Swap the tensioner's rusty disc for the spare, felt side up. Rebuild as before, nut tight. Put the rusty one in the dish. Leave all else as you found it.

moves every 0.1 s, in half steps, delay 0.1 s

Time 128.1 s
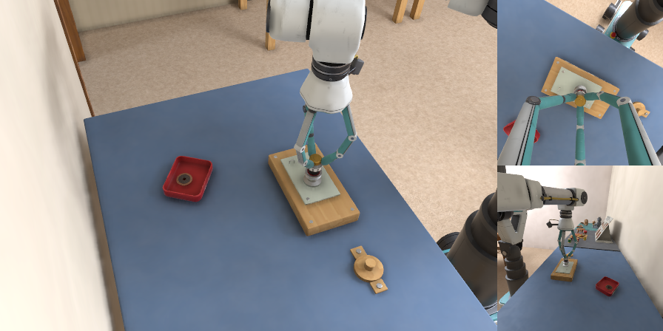C548 R534665404500600500523500403018t500485699i514508699m487508699e539598492

hold
hold
Rt500510497i487493496m511490495
R501498498500490500500t500503499i496497499m504497499
R501498498500452500500t500499500i501500500m499500500
R501498498500410500500t500499500i501501500m499501500
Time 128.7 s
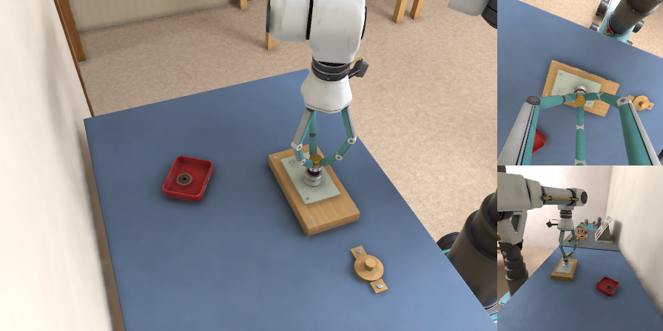C548 R534665404500600500517500402019t500484699i514508699m487508699e539598492

R503498499500380500500t500499500i501501500m498501500
R504498498502368501500t500498500i502500500m498501500e500510504
R504498498502364501500t500497500i502500500m498501500
R504498498500364500500
R501498498500364500500t500498500i502501500m499501500e502504504
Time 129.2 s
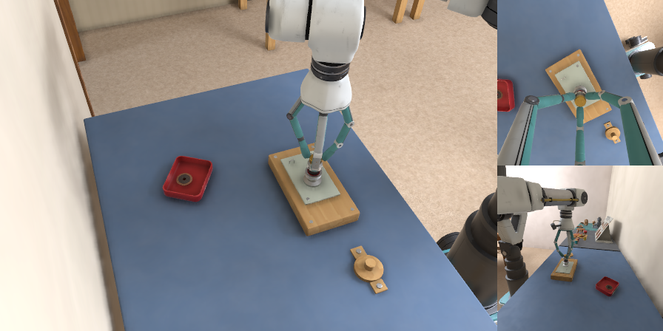C548 R534665404500600500583500445025t500481699i517510700m484509699e539600492

R501498498500364500500m499501500
R503498499499364502500t500499500m499501500
R504498498500364500500
R503498499500364500500
R503498499500364500500
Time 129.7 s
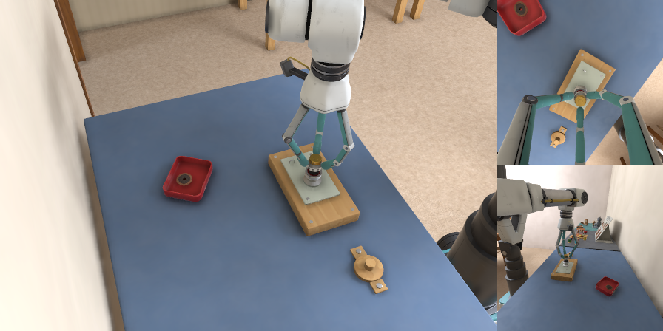C548 R534665404500600500591500542029t500479699i519511700m482511699e539601492

R504498498500364500500e501506506
R504498498500364500500
R501498498500364500500
R501498498500364500500
R503498499500364500500
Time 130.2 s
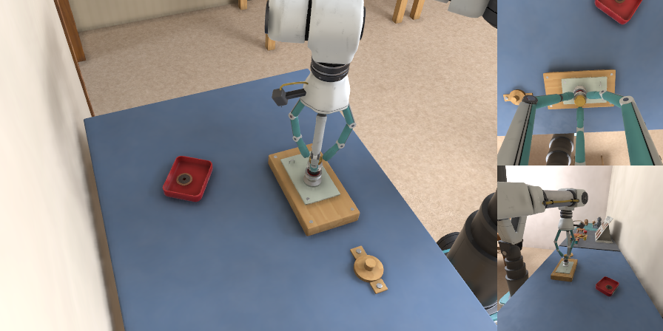C548 R534665404500600500513500599030t500479699i519511700m482511699e539603491

R504498498500364500500e501506506
R504498498500364500500
R501498498500364500500
R501498498500364500500
R501498498500364500500
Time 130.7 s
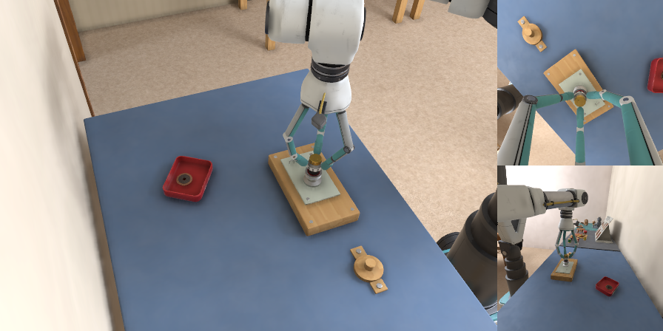C548 R534665404500600501422500563030t500479699i519511700m482511699e538604491

R504498498500364500500e501504506
R504496498500364500500
R503496499500364500500
R503498499500364500500
R503498499500366500500
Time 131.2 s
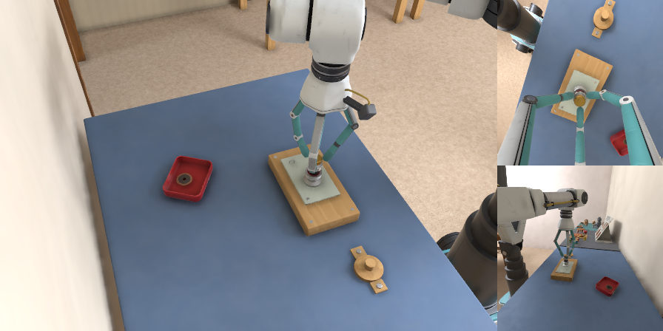C548 R534665404500600500409500458030t500479699i519511700m482511699e538606491

R503498499500372500500e502504504
R501498498500410500500
R503498499500452500500
hold
hold
